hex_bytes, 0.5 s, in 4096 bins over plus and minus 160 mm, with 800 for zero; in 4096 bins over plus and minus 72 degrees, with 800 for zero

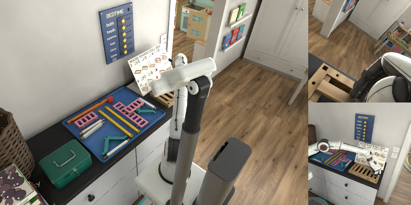R 287 1030 1426, 1 100 1, 76 -2 65, 3, tips 20 53 176, 34 75 178, 9 81 178, -15 60 79, -31 60 72. Base. Camera 1086, 1 67 75, 100 -2 0

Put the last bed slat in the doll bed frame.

7EE82481980B80C800FFF800800800800800800800800800800800800800800800800800800
